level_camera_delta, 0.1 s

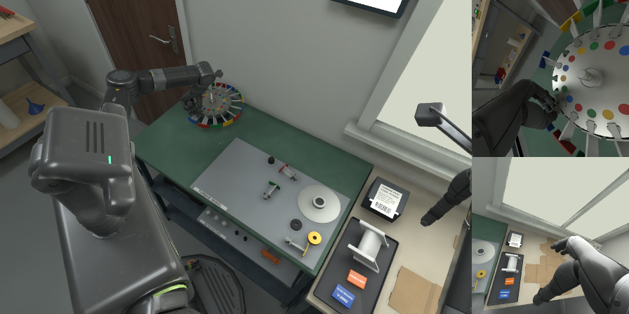R 345 402 202, 0 100 0, 87 0 50, 96, tips 15 -12 123, 21 106 124, 4 106 125, -13 107 122, -28 104 102. L -189 860 873, 6 92 -38, 77 -28 -57, 1, tips 15 -39 124, 24 -53 125, 6 -55 125, -10 -43 56, -22 -42 51. Base. Camera 943, -1 80 59, 100 1 0

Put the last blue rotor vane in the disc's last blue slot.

R500500500500500500500 L500504500501500498499t502492497i498505498m500504498r500500500l500500500 B500500500
